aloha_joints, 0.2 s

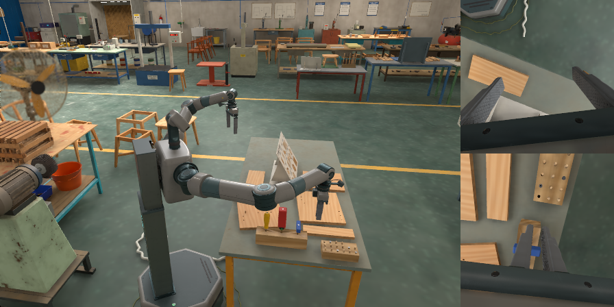R joints 104 58 -99 69 -83 96 -138, 657 -546 215, -1 1 -100, -50 -87 -1, 16. L joints 120 59 -96 95 -72 108 -142, 561 416 359, 0 0 -100, 0 100 0, 128. Torso joints 627. Base. Camera -230 -1623 1220, 32 84 -44, 93 -36 -1
[2.098, 1.025, -1.678, 1.659, -1.263, 1.885, -2.472, 1.00, 1.818, 1.004, -1.726, 1.210, -1.454, 1.671, -2.416, 0.13, 0.627, 0.000, 0.000, 0.000]

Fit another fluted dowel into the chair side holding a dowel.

[2.097, 1.025, -1.678, 1.659, -1.263, 1.885, -2.473, 1.00, 1.713, 0.977, -1.732, 1.070, -1.479, 1.568, -2.531, 0.13, 0.627, 0.000, 0.000, 0.001]
